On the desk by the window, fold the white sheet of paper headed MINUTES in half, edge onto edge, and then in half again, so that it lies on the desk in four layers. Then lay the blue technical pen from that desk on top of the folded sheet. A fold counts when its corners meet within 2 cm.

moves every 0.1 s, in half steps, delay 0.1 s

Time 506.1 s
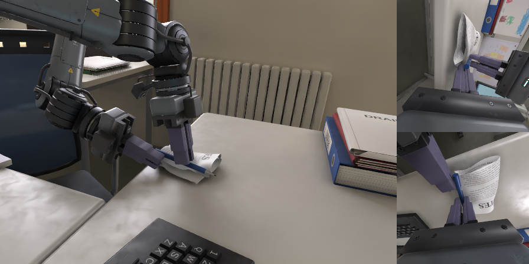C521 R498569378521597490542500591009e412491341 L485570378589534471533406489002e427492451

hold
hold
hold
L496500498
L488500493
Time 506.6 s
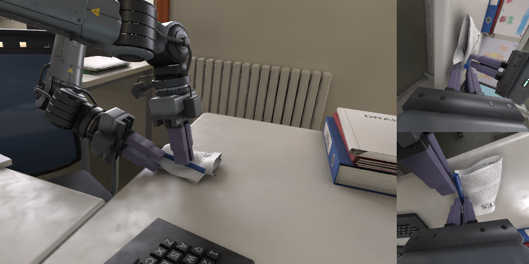C521 R498569379521597490542500591009e412491341 L485570378589534471532406489016e427492451

L478502490
L470502488
L463500493
L458498502
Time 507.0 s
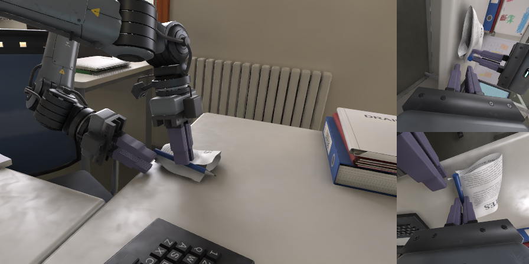C521 R498569378521597490542500591009e412491341 L480570376589534471533406489016e424493450

L456496510
L457492516e500504513
L462490516
L468488517
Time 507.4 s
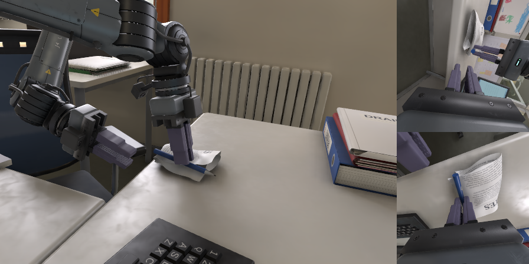C521 R497569379521597490542500591009e412491341 L470569378589534471533406489016e422494452

L469488515e490508518
L475490512e487508516
L486494509
hold
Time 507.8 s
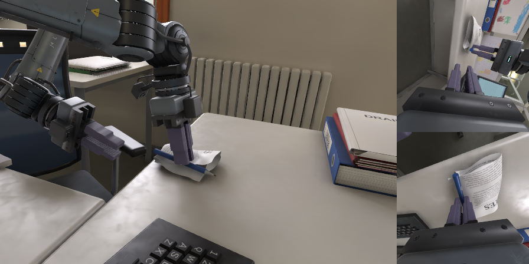C521 R497569379521597490542500591009e412491341 L465567382589535471533406489016e421495455

hold
hold
hold
R499500497501508498500
R497500494499516497500
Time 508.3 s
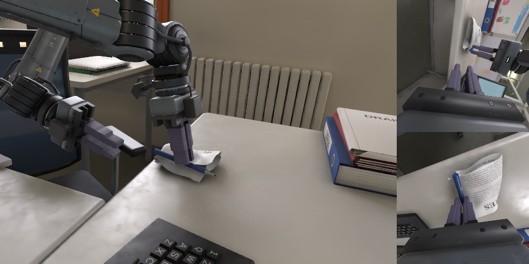C521 R497569378521597490542500591009e412491341 L464567382589534471533406489016e420496456

R494500490497520494500
R494500490494520490500
R497500494492514489500
R500500500491504486500
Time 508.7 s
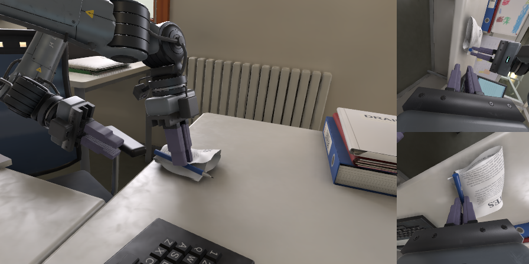C521 R497569377524596485554500584009e410492339 L464567382589534471533406489016e420496456

R502500501489500483500 L500500500
R500498500485500481500
R497498501485498481500
R499498502488498480500
